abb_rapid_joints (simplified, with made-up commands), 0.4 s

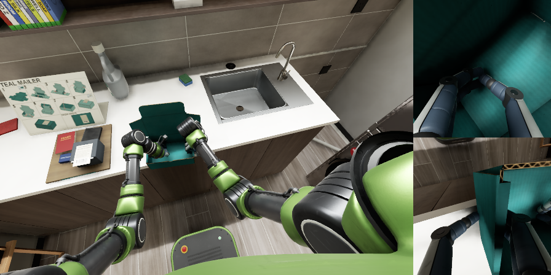R joints -20 16 84 -25 -105 -68, 556 -67 929, 13 26 -96, 8 96 27, 7, tips 0 -13 143, 12 12 145, -12 12 146. L joints -6 14 82 34 -100 35, 599 82 928, 46 -22 -86, -77 -58 -26, 0, tips 0 2 145, 12 -6 146, -12 -6 144. Torso joints 749. Base. Camera 98 -19 1742, 53 -14 -83, -26 -97 0
T_ROB_R: MoveAbsJ [-19.9,15.7,84.2,-24.9,-104.5,-67.5], v10, fine, tool0;
T_ROB_R: g_MoveTo 7.5;
T_ROB_R: Set_thumb [0.0,-12.8,142.9];
T_ROB_R: Set_index [11.5,11.7,145.1];
T_ROB_R: Set_middle [-11.5,11.7,145.6];
T_ROB_L: MoveAbsJ [-5.8,14.3,82.2,34.3,-100.3,35.1], v10, fine, tool0;
T_ROB_L: g_MoveTo 0.0;
T_ROB_L: Set_thumb [0.0,2.5,144.6];
T_ROB_L: Set_index [11.5,-6.0,146.3];
T_ROB_L: Set_middle [-11.5,-6.5,144.0];
Set_torso [749.2];
Set_base [0.0,0.0,0.0];

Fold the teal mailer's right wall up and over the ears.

T_ROB_R: MoveAbsJ [-19.9,15.8,83.8,-24.8,-104.4,-67.5], v10, fine, tool0;
T_ROB_R: g_MoveTo 27.3;
T_ROB_R: Set_thumb [0.0,-24.0,144.9];
T_ROB_R: Set_index [11.5,20.6,146.1];
T_ROB_R: Set_middle [-11.5,21.6,146.6];
T_ROB_L: MoveAbsJ [-5.6,14.3,80.6,34.6,-99.7,34.5], v20, fine, tool0;
T_ROB_L: g_MoveTo 0.4;
T_ROB_L: Set_thumb [0.0,1.8,144.4];
T_ROB_L: Set_index [11.5,-5.1,145.4];
T_ROB_L: Set_middle [-11.5,-5.4,145.8];
Set_base [-0.1,0.0,0.0];
